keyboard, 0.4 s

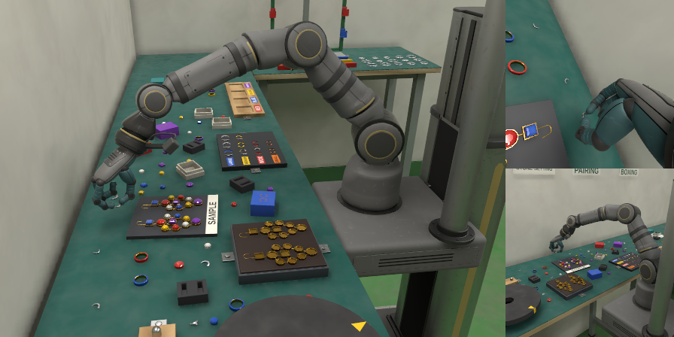R -263 460 760, 0 100 0, -80 0 -60, 3, tips 15 27 90, 15 48 92, 6 37 55. Base. Camera 504, 0 45 90, 100 0 0

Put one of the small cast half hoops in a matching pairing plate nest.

> d41 r1 w44 e28 x3
